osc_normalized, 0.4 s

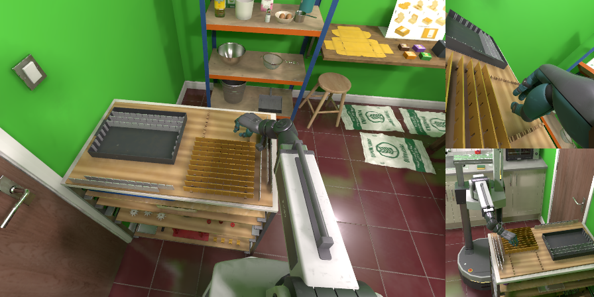R 622 224 986, 23 34 -91, 51 75 41, 11, tips 15 35 122, 23 61 123, 6 61 123, -9 31 79, -18 32 70. Base. Head 10 53. Camera 26 185 1669, 59 11 -80, 18 -98 0

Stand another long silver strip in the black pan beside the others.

[-0.080, -0.377, 0.006, 0.167, -0.085, 0.405, 0.76, 0.000, 0.000, 0.000, 0.000, 0.000, 0.000, 0.000, 0.000, 0.000, 0.000, 0.000, 0.000, 0.000, 0.000, 0.000, 0.000, 0.000, 0.000, 0.000, 0.000]
